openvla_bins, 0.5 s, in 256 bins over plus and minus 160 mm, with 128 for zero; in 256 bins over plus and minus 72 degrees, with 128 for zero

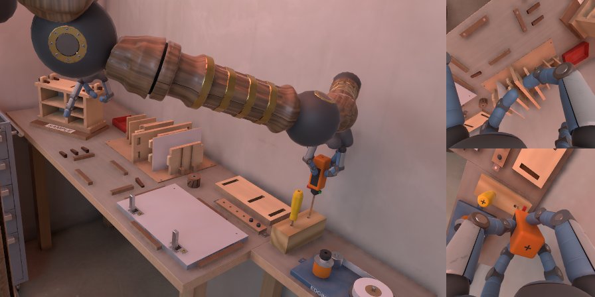R 308 66 1321, -13 85 51, 89 -13 44, 33, tips 0 -24 175, 32 -6 178, 12 29 177, -20 9 174. L -470 -187 1590, -2 74 67, -82 -39 41, 18, tips 0 19 163, 146 0 158, 0 -19 163, -145 0 159. Base. Camera 822, 10 -91 -41

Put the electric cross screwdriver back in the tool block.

128 128 127 128 128 128 23 128 128 128 128 128 128 128 128 128 128 128 128 128 128 128 128 128 128 24 128 128 128 128 128 128 128 128 128 128 128 128 128 128 128
